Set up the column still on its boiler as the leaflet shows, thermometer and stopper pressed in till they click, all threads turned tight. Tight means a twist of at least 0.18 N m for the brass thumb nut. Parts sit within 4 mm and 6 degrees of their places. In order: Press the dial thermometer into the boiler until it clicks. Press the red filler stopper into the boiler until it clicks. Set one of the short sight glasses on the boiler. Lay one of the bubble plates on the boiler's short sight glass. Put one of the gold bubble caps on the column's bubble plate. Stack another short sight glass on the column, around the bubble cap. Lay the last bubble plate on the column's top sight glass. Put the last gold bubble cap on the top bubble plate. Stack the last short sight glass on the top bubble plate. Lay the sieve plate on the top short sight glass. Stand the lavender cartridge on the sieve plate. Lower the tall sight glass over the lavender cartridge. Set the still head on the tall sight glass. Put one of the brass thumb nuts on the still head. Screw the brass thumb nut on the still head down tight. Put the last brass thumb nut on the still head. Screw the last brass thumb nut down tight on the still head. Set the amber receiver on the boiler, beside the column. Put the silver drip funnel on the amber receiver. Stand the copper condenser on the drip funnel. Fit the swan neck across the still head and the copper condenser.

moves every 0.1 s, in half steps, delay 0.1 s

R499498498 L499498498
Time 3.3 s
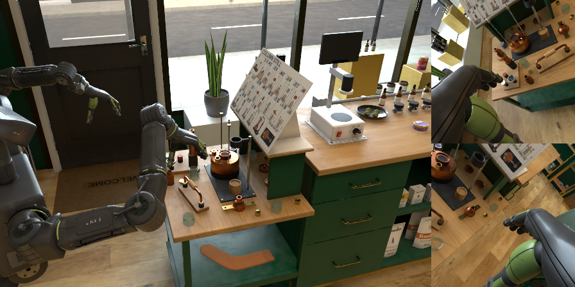C530 R473669520500600501584500554096t515488623i521606624m504606625r487607622l472604602e453659439 L389660582501600499417500444096t515512623i521394624m504394625r487393622l472396602e293626580

Rm500498500
Ri498500500m500481499r500489501l500498501
Ri496500500m500456485r500458494l502476507
Ri495500500m502445462r502436467l506446496
Rm502458456r503449447l507439468
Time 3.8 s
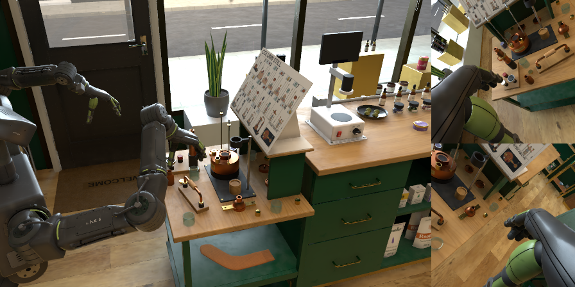C530 R473669520500600501584500554081t515488623i517606624m504562610r488563614l474578609e453659439 L389660583501600499417500444096t515512623i521394624m504394625r487393622l472396602e293626580

Ri498500500m502482468r502476456l504462454
Rl502488463
Rm500499494l500500483
Rm500500496r500501495l501500494
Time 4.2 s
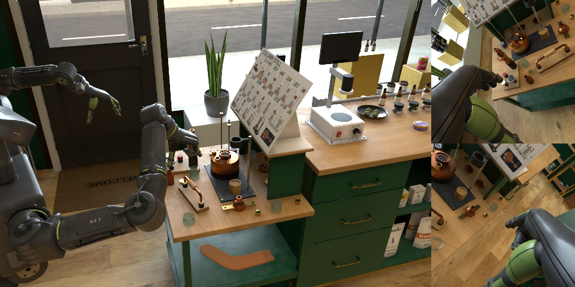C530 R473669520500600501584500554072t515488623i516605624m506544578r490539570l479539562e453659439 L389660583501600499417500444096t515512623i521394624m504394625r487393622l472396602e293626580

Rr500500498
R496500501502500503500r500500498
R493502504507502507500r500500499
R489504509510504512500
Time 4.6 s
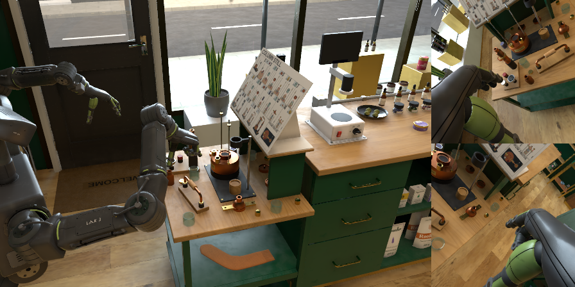C530 R472670520497600503584501554072t515488623i516605624m506544575r490540567l479539559e453660439 L389660583501600499417500444096t515512623i521394624m504394625r487393622l472396602e293626580

R485506514514504517500e501504494
R479506519518504524500e501502494
R475504521521508532500e502506496
R473502525524510537500e503512498
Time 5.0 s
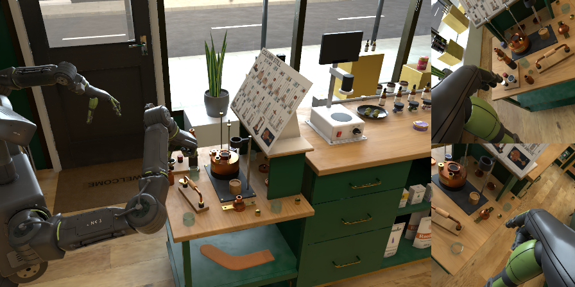C530 R467671525480597515585510551072t515488623i516605624m506544575r490540567l479539559e454661439 L389660583501600499417500444096t515512623i521394624m504394625r487393622l472396602e293626580

R471500529526512543500e503514498
R466496532528514551500e503514493
R464488533530518557500e504516495
R463480531530522564500e503516491
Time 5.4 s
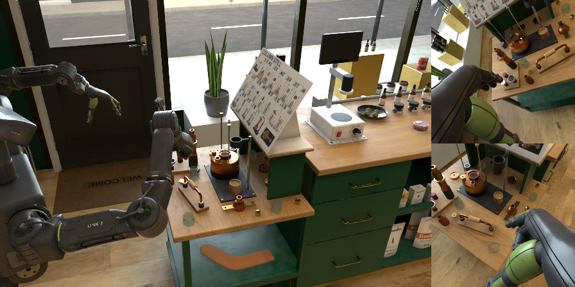C530 R459670533450578537583531546072t515488623i516605624m506544575r490540567l479539559e454664438 L389660583501600499417500444096t515512623i521394624m504394625r487393622l472396602e293626580

R467470531530524571500e503518491
R474458529530526579500e503522491
R482448528529528589500e505526492
R494438523527528597500e505524492
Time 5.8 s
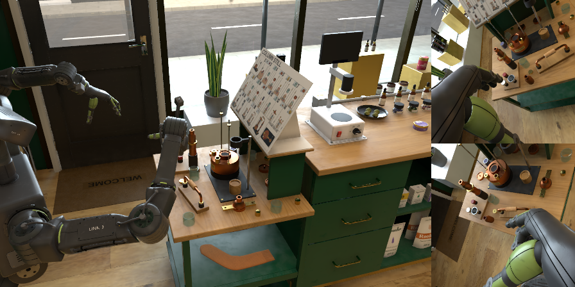C530 R453660541427530562563565542072t515488623i516605624m506544575r490540567l479539559e455668436 L389660583501600499417500444096t515512623i521394624m504394625r487393622l472396602e293626580

R508430516524528603500e503524491
R525426510520528611500e502524489
R544426505519526617500e503528493
R556428502521522620500e503530493
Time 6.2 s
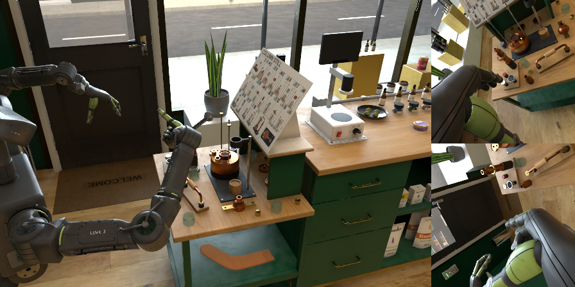C530 R459642545446463576506588547072t515488623i516605624m506544575r490540567l479539559e456673434 L389660583501600499417500444096t515512623i521394624m504394625r487393622l472396602e293626580

R550442508525518608500e502536496
R531458518528516584500e502536503
R515478523529516567500e501544509
R514492525528518561500e500544512
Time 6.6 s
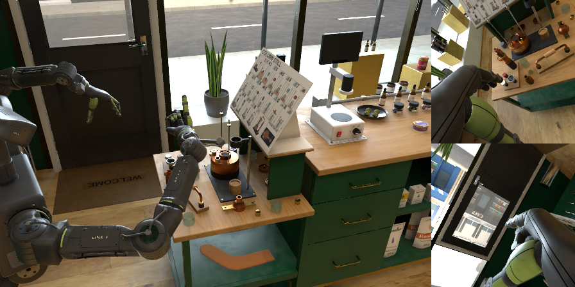C530 R469631548494427568459564565072t515488623i516606624m506544575r490540567l479539559e456681434 L389660582501600499417500444096t515512623i521394624m504394625r487393622l472396602e293626580

R519508519522518560500e498544508
R525526517515520564500e497542507
R529540512509522566500
R528558510504522564500
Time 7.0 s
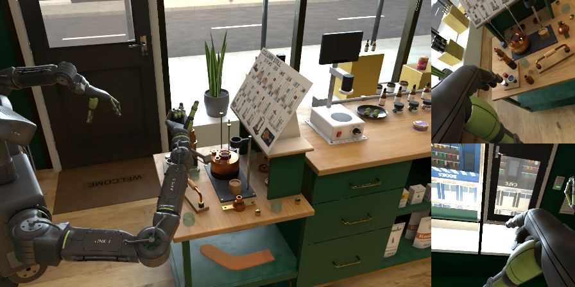C530 R477636551539427556447532578072t515488623i516606624m506544575r490540567l479539559e456689436 L389660583501600499417500444096t515512623i521394624m504394625r487393622l472396602e293626580

R525574505499522565500
R521592503493522566500e492546505
R513604498488520565500e490546507
R505608492484520563500e491540504
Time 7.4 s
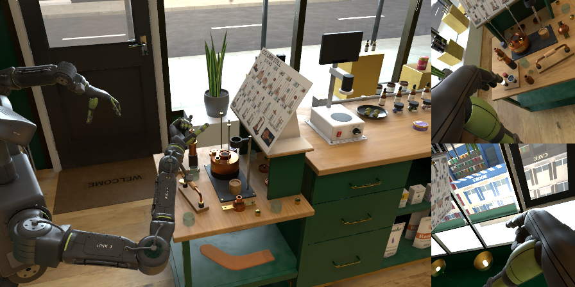C530 R483657552576458550450510586072t515488623i516606624m506544575r490540567l479539559e454699437 L389660583501600499417500444096t515512623i521394624m504394625r487393622l472396602e293626580

R505586478486520566500e494522499
R516524454498520570500e503488491
R525450429514518572500e512450478
R523420414523518576500e513438468
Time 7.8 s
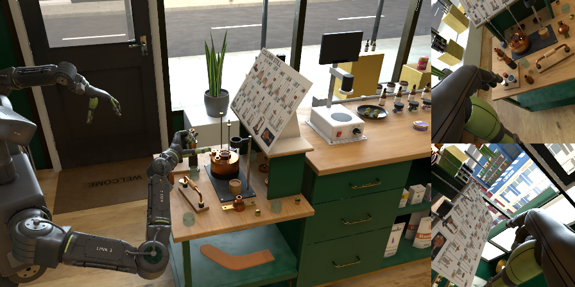C530 R487665543592504539462488592072t515488623i516606624m506544575r490540567l479539559e454697435 L389660583501600499417500444096t515512623i521394624m504394625r487393622l472396602e293626580

R521448408521520580500e508448464
R528516410512524585500e501470454
R532574413504528590500e496490450
R526600412501534590500e493500449
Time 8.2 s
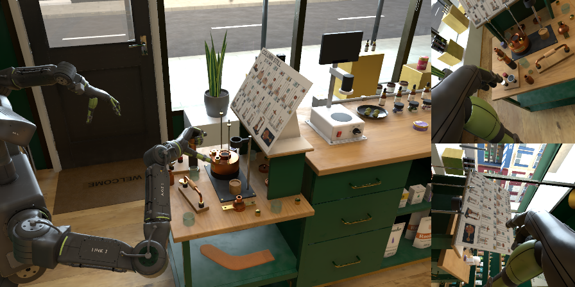C530 R492669523579556526496463593072t515488623i515606624m506544575r490540567l479539559e455690425 L388660582501600499417500444096t515512623i521394624m504394625r487393622l472396602e293626580

R514600415498534582500e492502455
R503590417496534574500e491504456
R491572424496534564500e490504463
R486562430497532557500e491502468
